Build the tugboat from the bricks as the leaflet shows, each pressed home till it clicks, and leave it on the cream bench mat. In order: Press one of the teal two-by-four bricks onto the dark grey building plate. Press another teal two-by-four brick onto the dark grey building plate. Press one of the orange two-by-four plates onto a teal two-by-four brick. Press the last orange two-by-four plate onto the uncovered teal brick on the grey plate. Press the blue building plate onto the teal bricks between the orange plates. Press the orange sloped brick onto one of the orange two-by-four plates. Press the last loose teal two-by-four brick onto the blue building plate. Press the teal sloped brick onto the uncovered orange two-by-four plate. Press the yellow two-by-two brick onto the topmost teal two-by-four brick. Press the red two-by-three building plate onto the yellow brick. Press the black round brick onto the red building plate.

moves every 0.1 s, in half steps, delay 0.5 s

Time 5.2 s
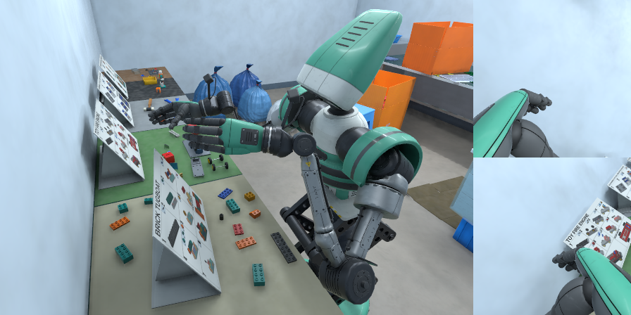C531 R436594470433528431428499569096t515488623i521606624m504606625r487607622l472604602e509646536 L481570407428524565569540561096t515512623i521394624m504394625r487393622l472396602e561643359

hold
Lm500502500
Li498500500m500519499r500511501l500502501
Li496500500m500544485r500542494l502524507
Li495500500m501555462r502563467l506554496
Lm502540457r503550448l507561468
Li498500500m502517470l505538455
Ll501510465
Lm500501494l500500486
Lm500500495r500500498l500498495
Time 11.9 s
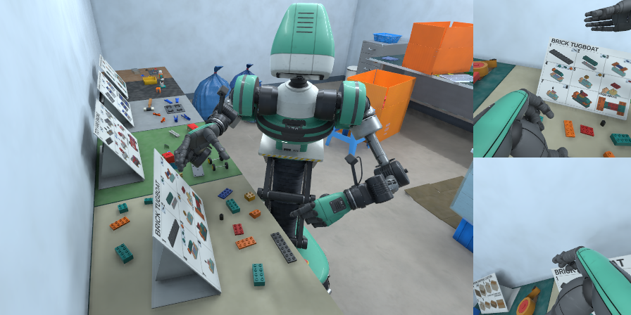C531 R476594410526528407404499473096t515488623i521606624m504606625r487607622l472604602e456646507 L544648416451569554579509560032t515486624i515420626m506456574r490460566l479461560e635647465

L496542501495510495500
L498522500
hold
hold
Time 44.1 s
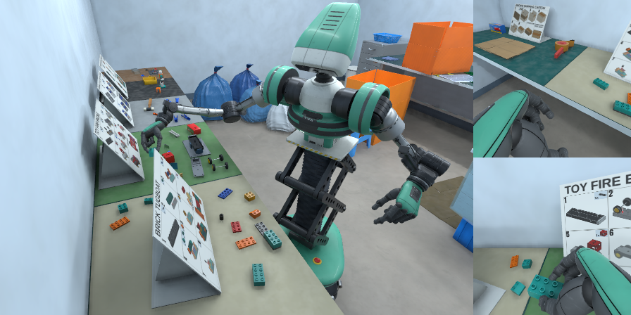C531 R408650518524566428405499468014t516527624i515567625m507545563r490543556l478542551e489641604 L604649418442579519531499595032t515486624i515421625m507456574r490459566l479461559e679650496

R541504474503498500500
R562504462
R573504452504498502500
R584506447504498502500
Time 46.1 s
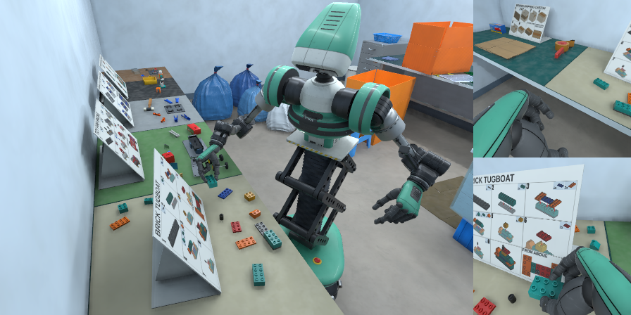C531 R478659475525574437407500464014t514527624i515567625m507545563r490543556l478542551e504659592 L604648418442579519531499595032t515486624i515421625m507456574r490459566l479461559e679650496

R587520448504498502500e535512443
R574520454504498502500e532508451
R562522464e528508462
R543522473
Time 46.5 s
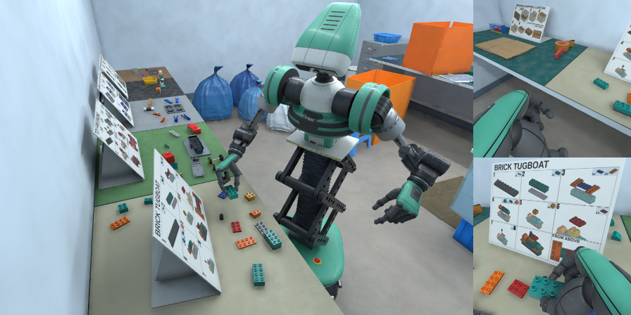C531 R497662463524577440408500462014t514527624i515567625m507545563r490543556l478542551e510664579 L604649418442579519531499595032t515486624i515421625m507456574r490459566l479461559e679650496

R527522485501500502500
R512514492
R504506499
hold
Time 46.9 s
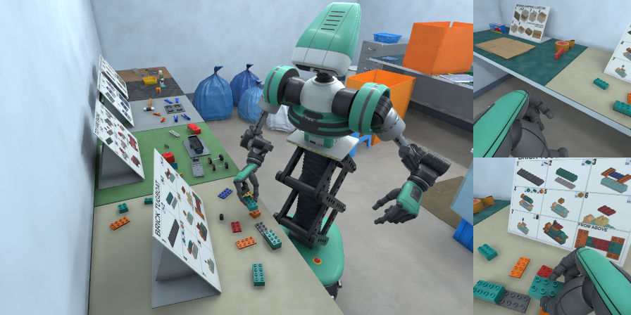C531 R514667453524578443408500461014t514527624i515567625m507545563r490543556l478542551e516666569 L604649418442579519531499595032t515486624i515421625m507456574r490459566l479461559e679650496

hold
hold
R504500486500498500500
R510502472e487490476
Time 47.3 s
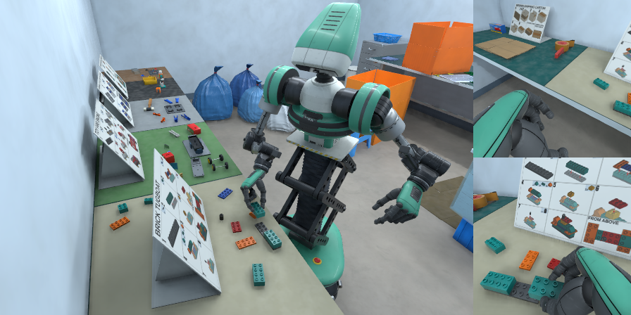C531 R517670452524579443408500461014t514527624i515567625m507545563r490543556l478542551e518667567 L604648418442579519531499595032t515486624i515421625m507456574r490459566l479461559e679650496

R515502460499496498500e477482467
R513504457499496498500e471476467
R514508458497496500500e477478467
R512512465e488484474
R508520479500498500500
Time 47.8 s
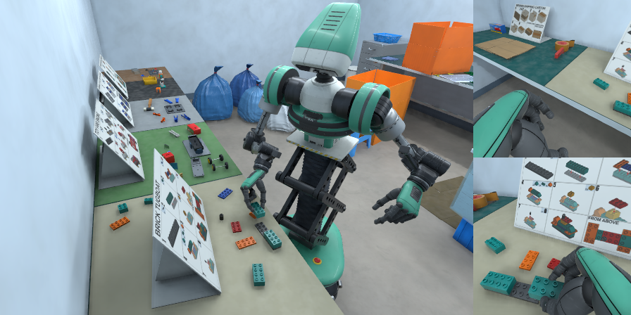C531 R517670450524579443408500460014t514527624i515567625m507545563r490543556l478542551e518666565 L604648418442579519531499595032t515486624i515421625m507456574r490459566l479461559e679650496

R504522489
R502522496
R502516499
R500508500
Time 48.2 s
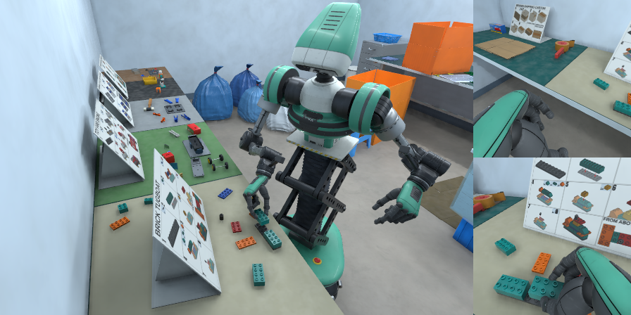C531 R520671441526578443409499458014t514527624i515567625m507545563r490543556l478542551e513662559 L604649418442579519531499595032t515486624i515421625m507456574r490459566l479461559e679650496

hold
hold
hold
hold
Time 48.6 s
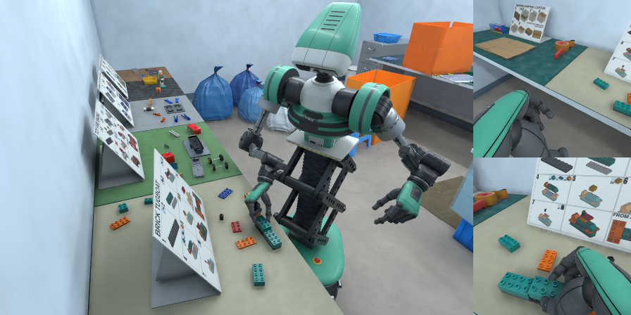C531 R521675439526578444410500457014t514527624i515567625m507545563r490543556l478542551e514662558 L604649418442579519531499595032t515486624i515421625m507456574r490459566l479461559e679650496

R502500499t504531488
R505500496
R505502496
hold
R500504500
R500506500
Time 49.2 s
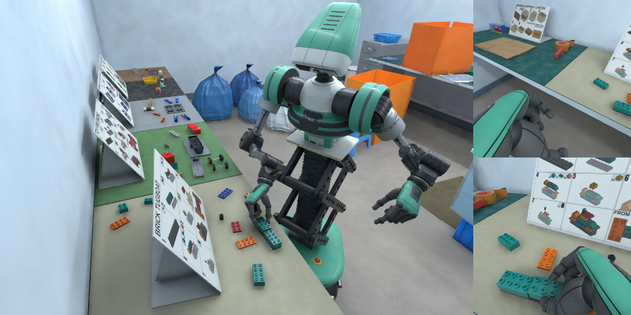C531 R521676439526578444410500457014t514527624i515567625m507545563r490543556l478542551e514662558 L604649418442579519531499595032t515486624i515421625m507456574r490459566l479461559e679650496

R500506500
R499504498
R497506497
R497506497
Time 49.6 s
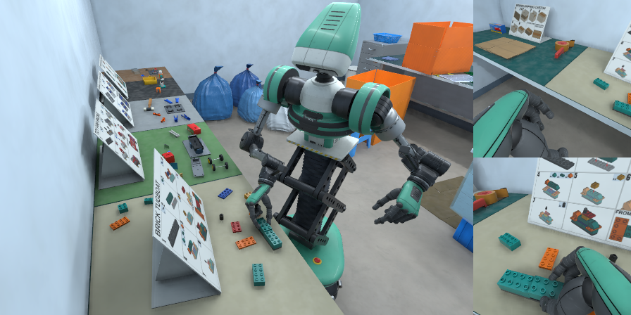C531 R522677438526578443410500457014t515527624i515567625m507545563r490543556l478542551e515662558 L604649418442579519531499595032t515486624i515421625m507456574r490459566l479461559e679650496

R497508497
R499512498
R500518500
R499522498
R499526498
R499528498
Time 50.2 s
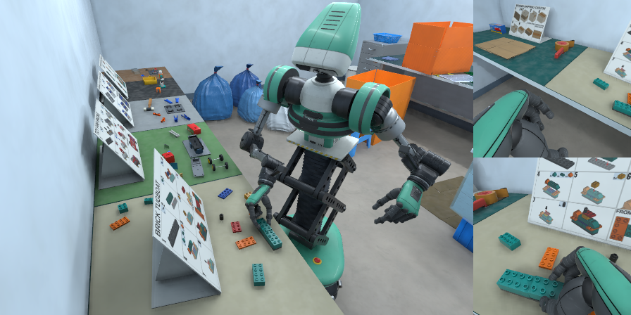C531 R522677438526578443410500457014t515527624i515567625m507545563r490543556l478542551e515662558 L604648419442579519531500595032t515486624i515421625m507456574r490459566l479461559e679650496

R500532497
R500534497
R502534499
R499502496502500499500
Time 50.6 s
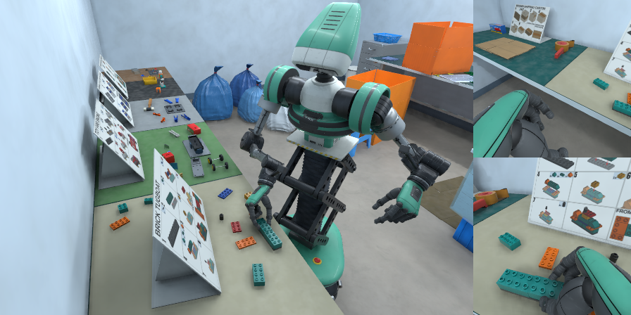C531 R522678438526577443410499457014t516527624i515566625m507545563r490543556l478542551e515662559 L604648419441579519531500595032t515486624i515421625m507456574r490459566l479461559e679650496

R500502497503500500500
hold
hold
hold
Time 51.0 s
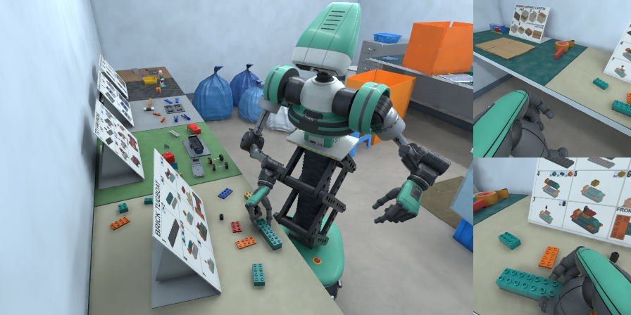C531 R522679438526577442410498457014t516527624i515566625m507545563r490543556l478542551e515663559 L604648419441579519531500595032t515486624i515421625m507456574r490459566l479461559e679650496

hold
R502506499503500500500t502523493i504478493
Rt501507499i501494499
Rt500499500i500501500
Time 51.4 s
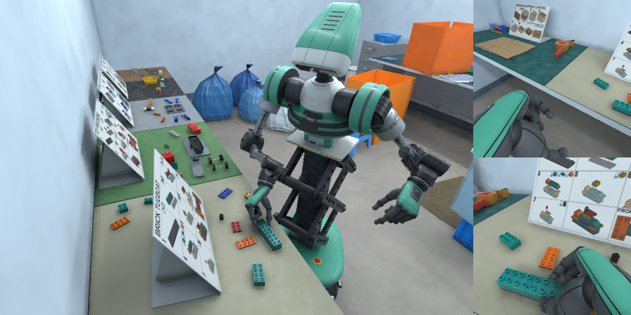C531 R521678438526577443410499457014t516526624i515566625m507545563r490543556l478542551e515663559 L604649418442579519531499595032t515486624i515421625m507456574r490459566l479461559e679650496

Rt500499500
R503504500t500498500i500501500
R501496502t500498500i500502500
R500482500t500493500i500506500m500499502r500499502l500499501
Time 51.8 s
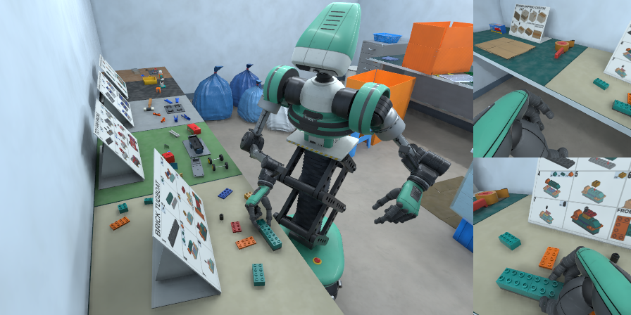C531 R521678438526578443410499457015t516526624i515567625m507545563r490543556l478542551e515663558 L604648418442579519531500595032t515486624i515421625m507456574r490459566l479461559e679650496

R500468500t500489500i500512500m500499506r500498504l500499504
R500462500t499492500i500509500m500498507r500498507l500499503
R500466500i500504500m500499507l501499505e482486489
R499478498m500500505e481486490
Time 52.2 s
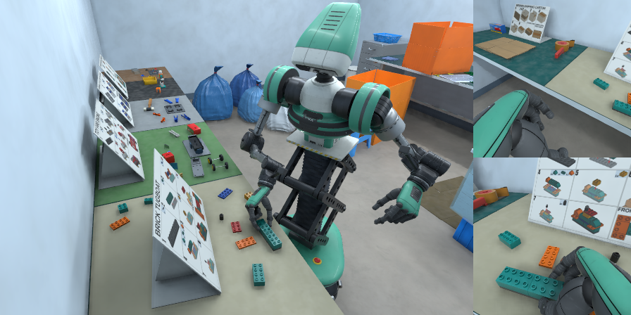C531 R522679438526578443410499457019t516523624i515570625m507545563r490543556l478542551e516663558 L604649418442579519531499595032t515486624i515421625m507456574r490459566l479461559e679650496

Rm500500504r500500502l500500503e489492496
Rr500500502l500500502
Rr500500502l500500502
Rr500500502
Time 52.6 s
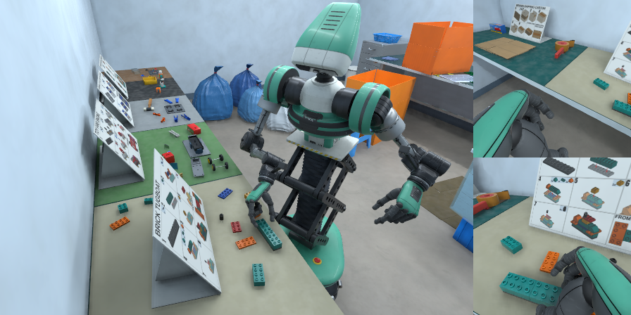C531 R522672438526578443410499457032t515514624i515580625m507543570r490540562l478540555e514661557 L604648418442579519531499595032t515486624i515421625m507456574r490459566l479461559e679650496

Rt500497501i500504501
Rt500490501i500513501
Rt500481500i500519500
Rt500479498i500518498
Rt500484497i500513497l501499501
hold
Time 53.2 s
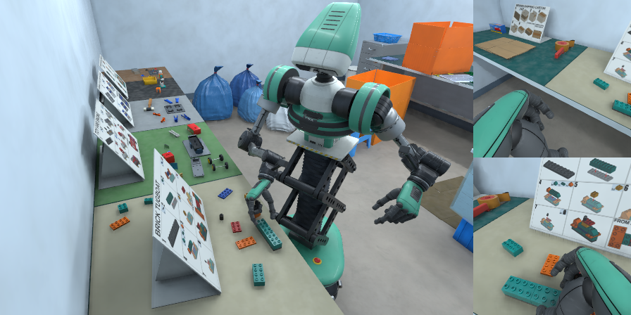C531 R522671438526578443410499457034t515513625i515581626m507543574r490540566l478540559e513660556 L604648418442579519531499595032t515486624i515421625m507456574r490459566l479461559e679650496

hold
hold
hold
hold
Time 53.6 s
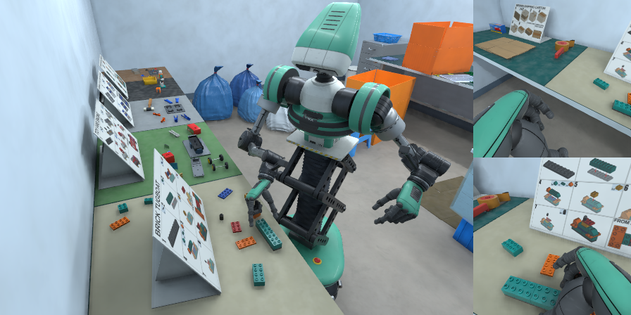C531 R522671438526578443410499457064t515493624i515601625m507543574r490540566l478540559e513660556 L604648418442579519531499595032t515486624i515421625m507456574r490459566l479461559e679650496

R486494515504496502500t500506502i500494502
R473490529508490503500t500514502i500486502
R457488543511484504500t500516500i500483497
R451486551512480505500t500513496i500488494
R444484557515476508500t500509491i500490487e440474547
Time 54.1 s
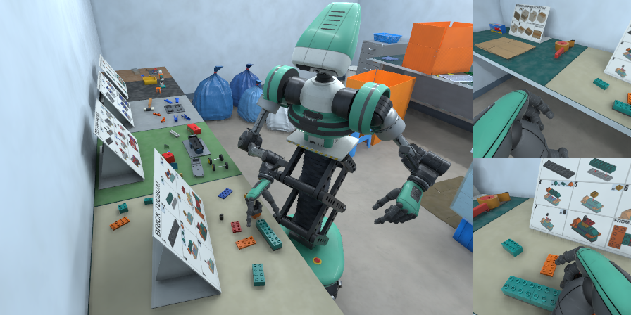C531 R522671438526578444410499457071t515488623i515605623m507543574r490540566l479539560e513660556 L604649418442579519531499595032t515486624i515421625m507456574r490459566l479461559e679650496

R441482560516474510500t501511484i501492488e439468548
R442484556515476508500t501508488i501496492e447468546 L500500500
R450486549512480508500t500505492i501498495e459472541
R462488539508484506500t499501500i500499500l500500499
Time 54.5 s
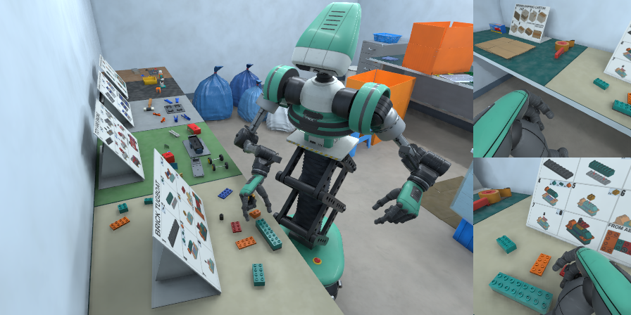C531 R514669446529583452415500448045t515504623i515587622m507543574r490540566l479539560e506658562 L604648418442579519531499595032t515486624i515421625m507456574r490459566l479461559e679650496

R473490529507488505500t500506499i501494498m500500498r500500498l500500498
R486496518504492502500t500501499i500499499m500501500r500499500l500500499
Rt500504498i500496498m500500499r500500499l500501499
R498500501t500497499i499503499m500500501r500500501l500500501
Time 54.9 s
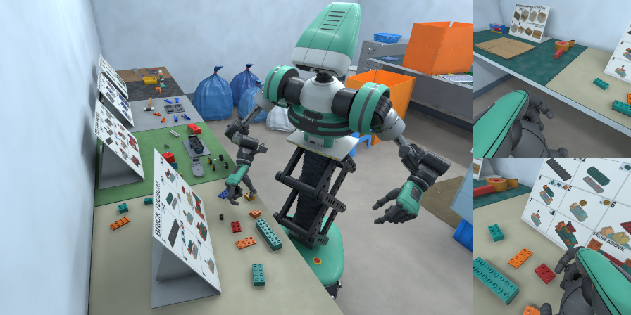C531 R502666459530589466425500434030t516515608i516579609m507543574r490540566l479539560e495652572 L604649418442579519531499595032t515486624i515421625m507456574r490459566l479461559e679650496

Ri500502500
hold
B501498506
B502494516
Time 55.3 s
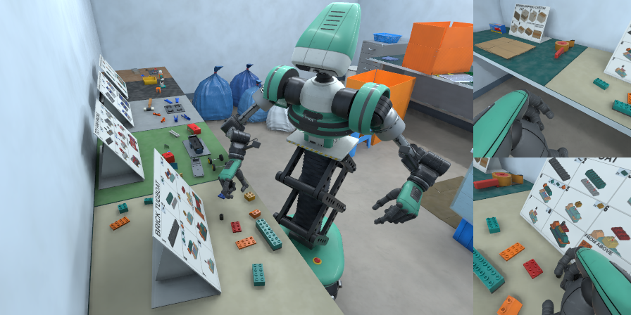C531 R499666462530590470429501430026t515518607i516576608m507544573r490540565l479539559e492650575 L604649418442579519531499595032t515486624i515421625m507456574r490459566l479461559e679650496

R500500500 B503490528
B505486539
B506482550
B508479560
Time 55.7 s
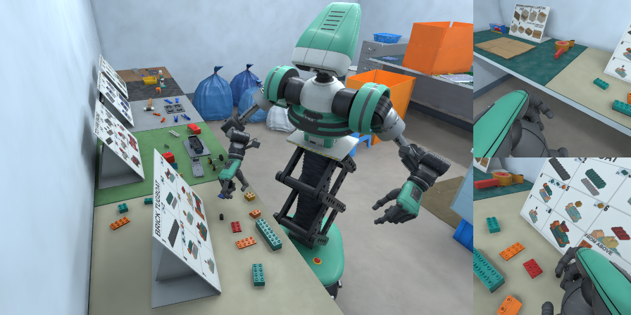C531 R500666461530590470429501429030t516516607i516578608m507543574r490540566l479539559e492650575 L606649419441579519530499595032t515486624i515421625m507456574r490459566l479461559e679650497

B509476568
B510474574
B510472579
B512472582
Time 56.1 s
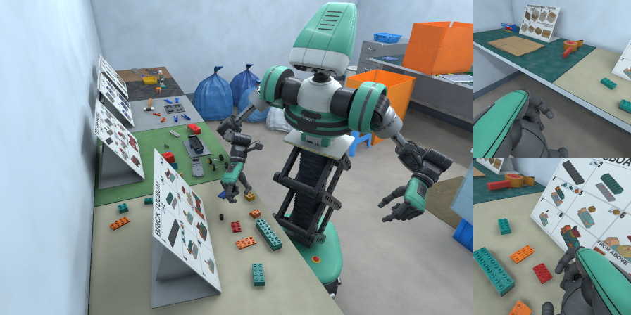C531 R505666454533590473437501423030t516516607i516578608m507543574r490540566l479539559e485650566 L614649422440579513520499598032t515486624i515421625m507456574r490459566l479461559e679650508

B512471583
B511471582
B511472580
B511474576
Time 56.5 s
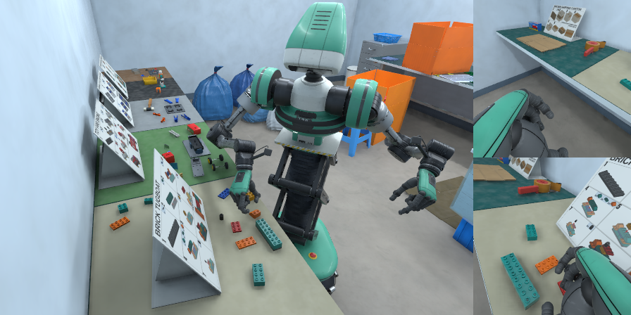C531 R518666440539590482456501410030t516516607i516578608m507543574r490540566l479539559e474650547 L632649435438579498497499600032t515486624i515421625m507456574r490459566l479461559e676650530

B509476569
B507478561
B507482552
B506485542
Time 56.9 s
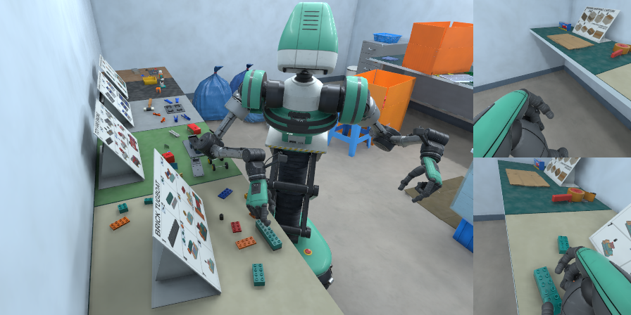C531 R532666430541590490476501403030t516516607i516578608m507543574r490540566l479539559e467650523 L644649448440579486476499597032t515486624i515421625m507456574r490459566l479461559e667650554

B504489531
B502493519
hold
hold
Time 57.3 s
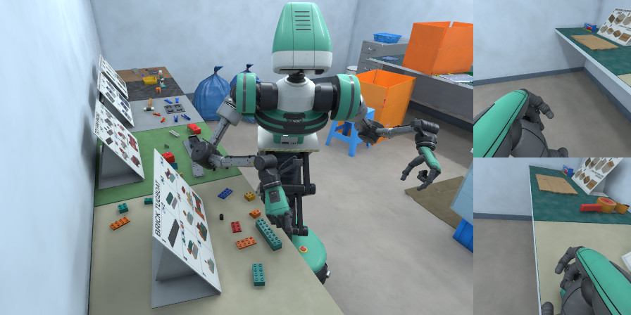C531 R546666425543590498493501400030t516516607i516578608m507543574r490540566l479539559e465650504 L653648462444579475459500591032t515486624i515421625m507456574r490459566l479461559e657650570

hold
hold
hold
R478494504500498502500
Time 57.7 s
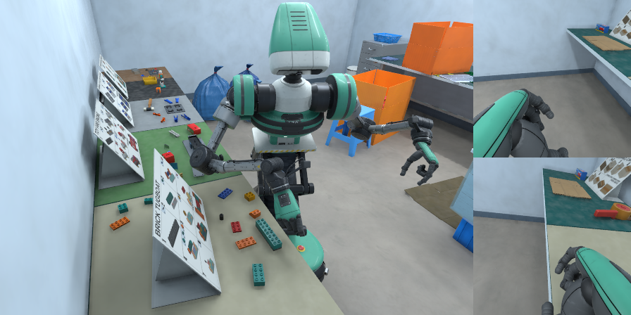C531 R551666423543590501500501400030t516516607i516578608m507543574r490540566l479539559e465650497 L656649467445579472454499589032t515486624i515421625m507456574r490459566l479461559e653650575

R455486509502498504500
R433474515502498506500
R420466518502500506500
R410458522503500508500
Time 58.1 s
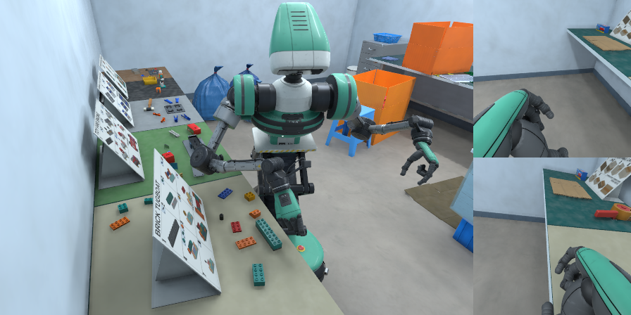C531 R551666423543590501500501400030t516516607i516578608m507543574r490540566l479539559e465650497 L656649467445579472454499589032t515486624i515421625m507456574r490459566l479461559e653650575

R404452521503500508500
R402444521503502508500
R404440521503502510500
R406436519503502512500
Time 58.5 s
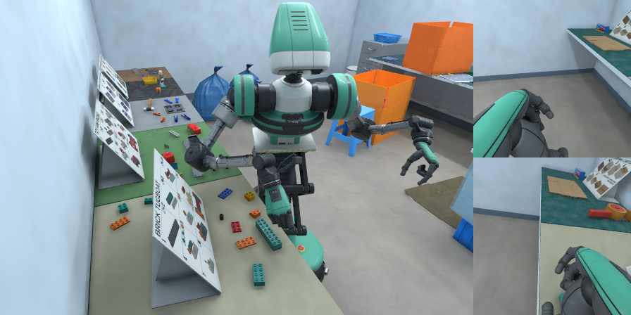C531 R539661426539592501500501400030t516516607i516578608m507543574r490540566l479539559e456646501 L656649467445579472454499589032t515486624i515421625m507456574r490459566l479461559e653650575

R409432515501502512500
R409428513501504512500
R411428514501504512500
R413426514501504512500e464434529
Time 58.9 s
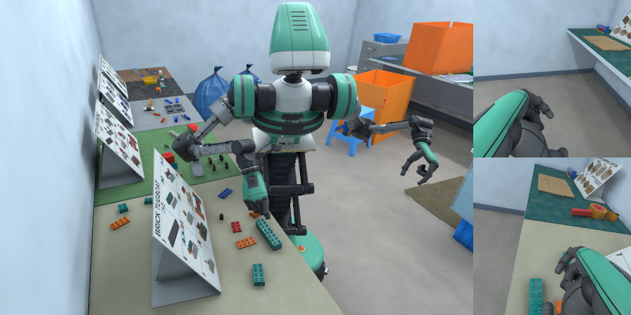C531 R517650431532595503499503400030t516516607i516578608m507543574r490540566l479539559e444637508 L656649467445579472454499589032t515486624i515421625m507456574r490459566l479461559e653650575

R415424512501504512500
R415422510501504514500
R417422510501504514500
R415424510499504514500
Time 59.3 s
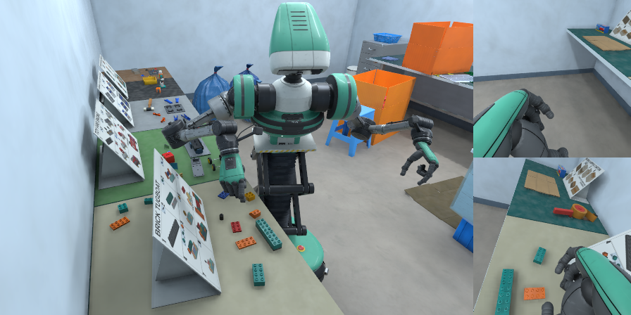C531 R500637433525597502496503400030t516516607i516578608m507543574r490540566l479539559e434625514 L656649467445579472454499589032t515486624i515421625m507456574r490459566l479461559e653650575

R413426512499502514500
R407436511499500514500
R403448511499496514500e494486522
R399468513501492516500e502528504
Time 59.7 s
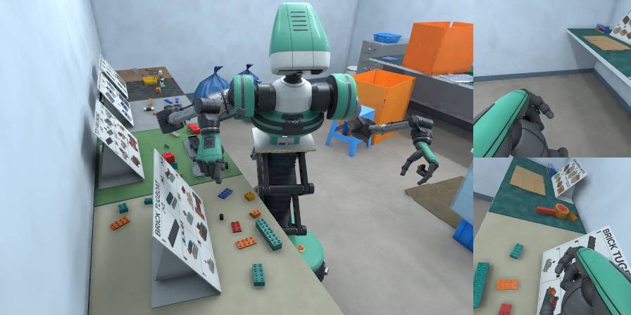C531 R482622435516599502493503400030t516516607i516578608m507543574r490540566l479539559e429613519 L656649467445579472454499589032t515486624i515421625m507456574r490459566l479461559e653651575

R393488512501486514500e508556495
R391516512499480514500e512568497
R393534512499476512500
R401556513499474510500
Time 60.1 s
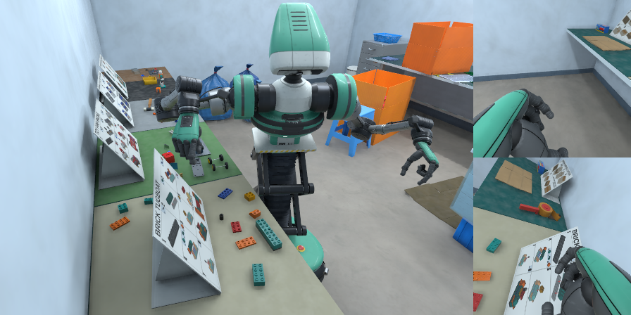C531 R460608438505600501493501400030t516516607i516578608m507543574r490540566l479539559e427605525 L656648467445579472454499589032t515486624i515421625m507456574r490459566l479461559e653650575

R409568511499472508500
R419582510499470508500
R425588509500470506500
R429592509500470504500
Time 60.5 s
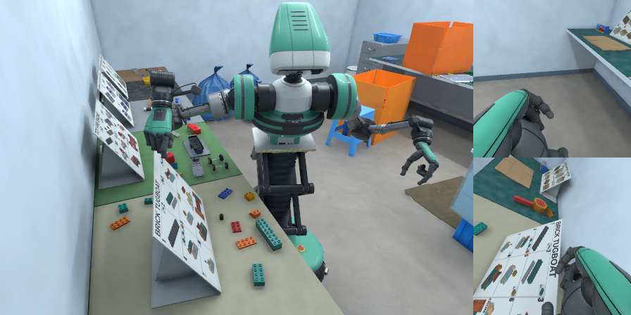C531 R438612440497600500508500400030t516516607i516578608m507543574r490540566l479539559e429618524 L656649467445579472454499589032t515486624i515421625m507456574r490459566l479461559e653651575

R433594509500468504500
R435594509500468504500
R437594509500470504500
R437596507498470504500
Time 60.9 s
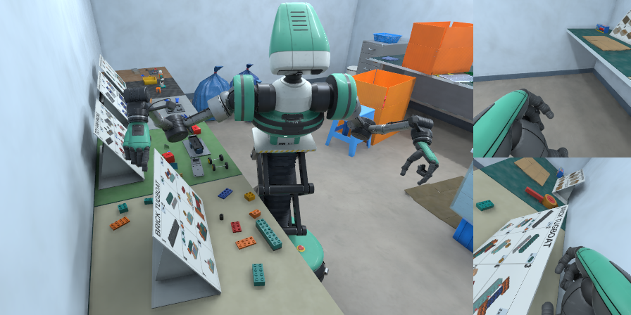C531 R421628442494600498528500404030t516516607i516578608m507543574r490540566l479539559e433630527 L656649467445579472454499589032t515486624i515421625m507456574r490459566l479461559e653651575

R437596509498470504500
R439592510498472504500
R443588510500474504500
R451576506500476504500
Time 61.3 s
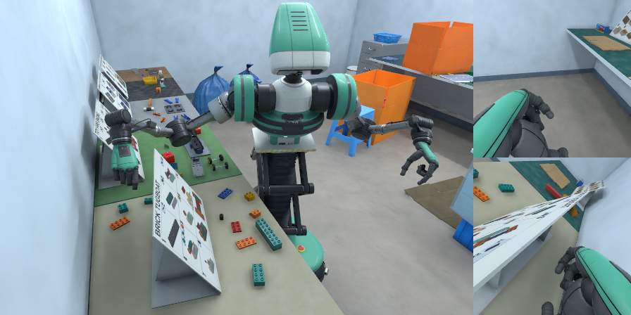C531 R409645444493600496547500412030t516516607i516578608m507543574r490540566l479539559e435635528 L656649467445579472454499589032t515486624i515421625m507456574r490459566l479461559e653651575

R459564507500480504500
R471550506498486502500
R482536503500492502500
R490518501
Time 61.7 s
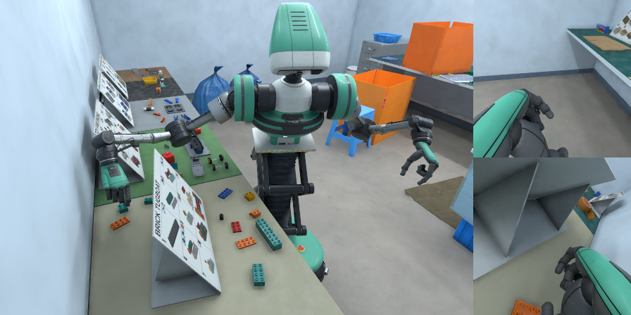C531 R397665445493600494564500423030t516516607i516578608m507543574r490540566l479539559e435633526 L656649467445579472454499589032t515486624i515421625m507456574r490459566l479461559e653651575

R496506500
R500500500
hold
R502502500
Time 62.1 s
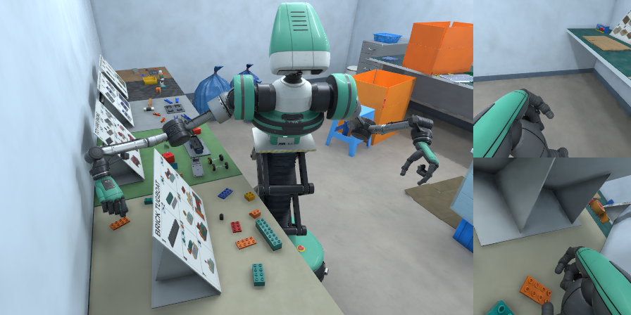C531 R391676446493599493572500431030t516516607i516578608m507543574r490540566l479539559e434630520 L656649467445579472454499589032t515486624i515421625m507456574r490459566l479461559e653651575

R504518496500498500500
R506536494
R504542494
R502536498
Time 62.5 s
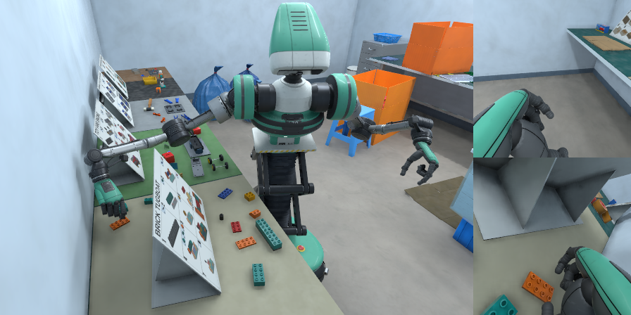C531 R391677446492599493572500431030t516516607i516578608m507543574r490540566l479539559e435629519 L656649467445579472454499589032t515486624i515421625m507456574r490459566l479461559e653651575

R500522500
R500508500
R500500500
hold
